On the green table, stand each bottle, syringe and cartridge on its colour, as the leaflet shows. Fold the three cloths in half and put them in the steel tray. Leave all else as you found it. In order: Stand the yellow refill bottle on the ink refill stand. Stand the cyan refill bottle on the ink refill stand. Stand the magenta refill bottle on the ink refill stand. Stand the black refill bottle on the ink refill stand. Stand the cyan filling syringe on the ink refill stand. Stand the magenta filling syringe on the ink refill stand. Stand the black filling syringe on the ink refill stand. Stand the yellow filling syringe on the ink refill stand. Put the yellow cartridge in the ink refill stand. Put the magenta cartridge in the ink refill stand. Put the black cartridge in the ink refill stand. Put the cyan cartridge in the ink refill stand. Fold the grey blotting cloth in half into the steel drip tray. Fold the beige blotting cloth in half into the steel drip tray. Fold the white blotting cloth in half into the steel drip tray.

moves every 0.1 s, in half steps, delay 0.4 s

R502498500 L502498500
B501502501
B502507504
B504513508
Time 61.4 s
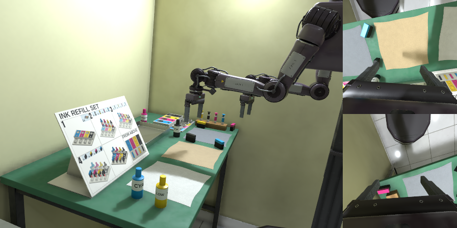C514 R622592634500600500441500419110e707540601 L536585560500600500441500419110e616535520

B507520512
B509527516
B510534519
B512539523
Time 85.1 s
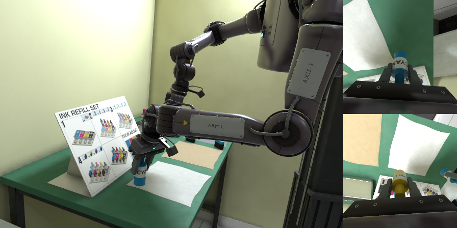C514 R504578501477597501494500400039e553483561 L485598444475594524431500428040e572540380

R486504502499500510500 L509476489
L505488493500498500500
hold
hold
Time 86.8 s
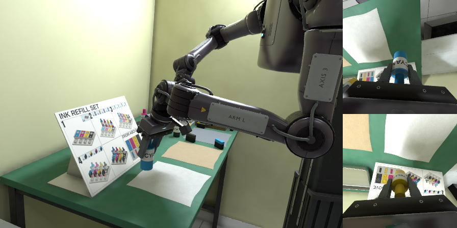C514 R494583503458591503493500400039e555484562 L490583436473594521437500423040e581540385

R502498498500500502500e534544498
Re534544494
Re533544492
Re533546488
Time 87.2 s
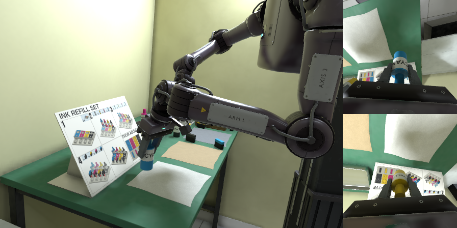C514 R494583503458591503493500400039e561492563 L490583436473594521437500423040e581540385

Re533546486
Re534546482
R502496498e536546478
Re537548473
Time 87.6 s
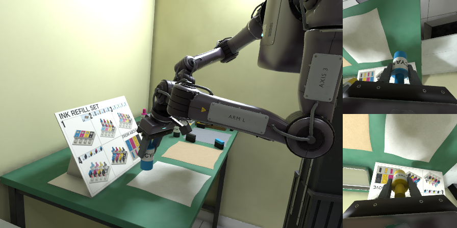C514 R494583503458591503493500400039e569502561 L490583436473594521437500423040e581540385

Re539548469
Re538548465
Re539548459
Re539550453
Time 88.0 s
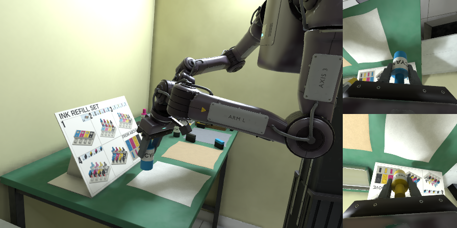C514 R494582503458591503493500400039e578512557 L490583436473594521437500423040e581540385

Re538546449
Re538544445
Re537540443
Re535534441
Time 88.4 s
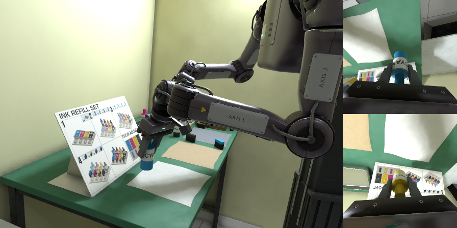C514 R494583503458591503493500400039e587522548 L490583436473594521437500423040e581540385

Re531530442
Re529526444
Re526520446
Re516512464
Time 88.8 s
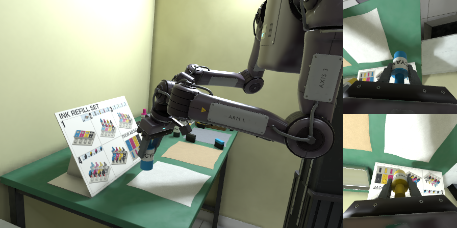C514 R494583503458591503493500400039e596531536 L490583436473594522437500423040e581540385

hold
R502498500
hold
hold
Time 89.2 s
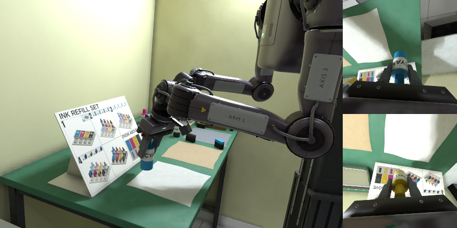C514 R494583503458591503492500400039e602536525 L490583436473594522437500423040e581540385

hold
R500496498
R498496500e496506480
R496496502500502498500e496512464
R494496503501504494500e490514451
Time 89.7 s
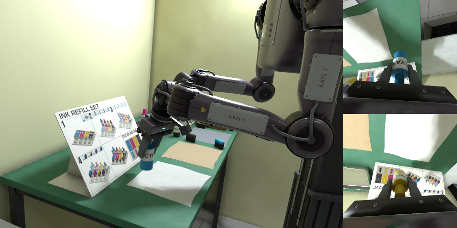C514 R494583503458591503492500400039e602535525 L490583436473594521437500423040e581540385

R491492507501504494500e486514439
R491492509499504492500e486514433
R495494509499504490500e484510437
R503498506501504488500e484506454
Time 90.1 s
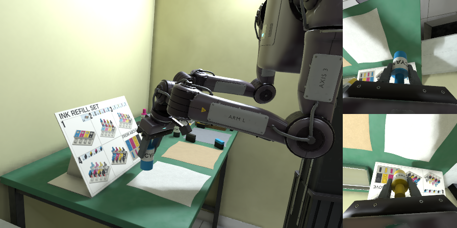C514 R493582503459591503492500400039e601538518 L490583436473594521437500423040e581540385

R510500503501502488500
R514502498499500488500
R518502496499500490500
R519504492499500490500
